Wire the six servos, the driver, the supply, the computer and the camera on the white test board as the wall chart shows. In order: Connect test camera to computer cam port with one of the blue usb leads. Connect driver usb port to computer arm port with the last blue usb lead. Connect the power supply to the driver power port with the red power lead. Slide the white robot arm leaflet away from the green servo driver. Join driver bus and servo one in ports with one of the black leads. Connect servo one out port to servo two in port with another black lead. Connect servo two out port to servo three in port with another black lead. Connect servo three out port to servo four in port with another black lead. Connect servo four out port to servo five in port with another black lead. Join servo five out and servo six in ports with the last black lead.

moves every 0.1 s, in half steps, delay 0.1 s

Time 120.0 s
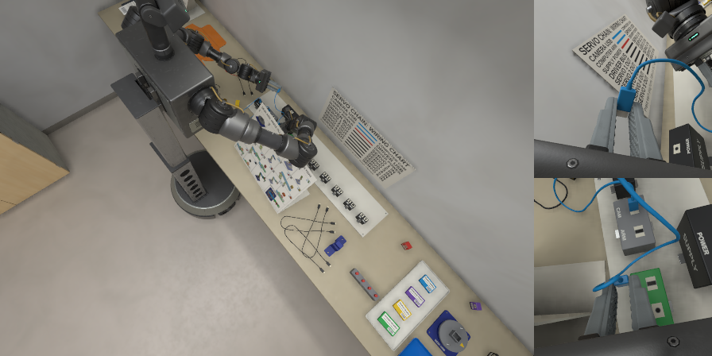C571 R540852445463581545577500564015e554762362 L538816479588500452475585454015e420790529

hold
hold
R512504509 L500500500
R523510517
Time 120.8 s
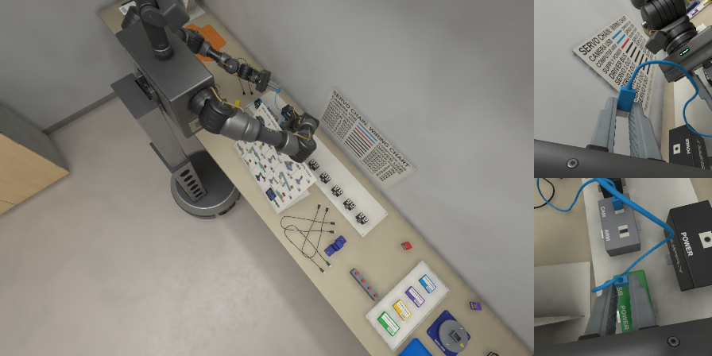C571 R545856450463581545577500564015e553763369 L538816479588500452475585454015e420790529

R506528506
R505524502
R503518501
R502512499
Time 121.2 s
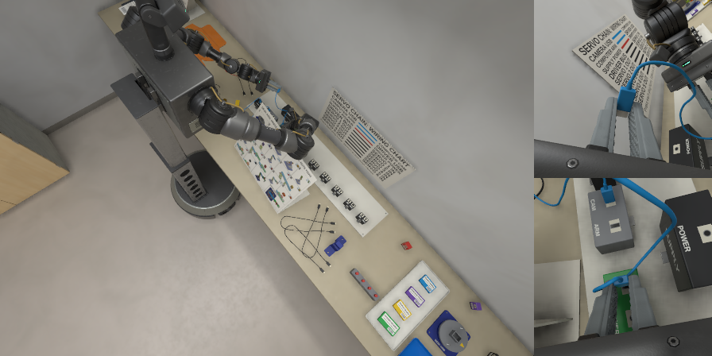C571 R547861451462581545577500564015e552766374 L538816479588500452475585454015e420790529

R498508501
R498506501
R500506500
R500508500
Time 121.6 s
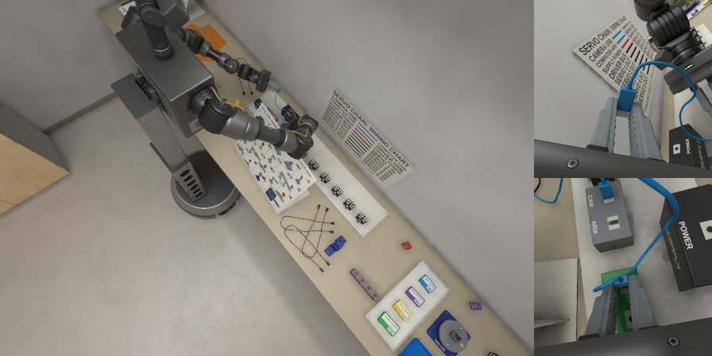C571 R547863451463581545577500564015e552767374 L538816479588500452475585454015e420790529

R500508500
R498508501
hold
hold
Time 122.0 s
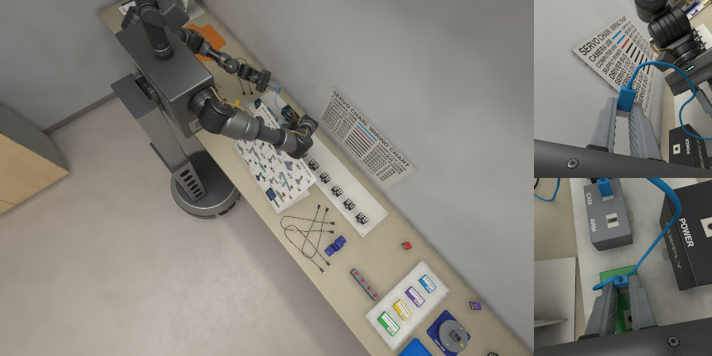C571 R547864451463581546577500564015e551768375 L538816479588500452475585454015e420790529

R498504501
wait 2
R498508501
R500512500
R500514500
R498516501
R498516501
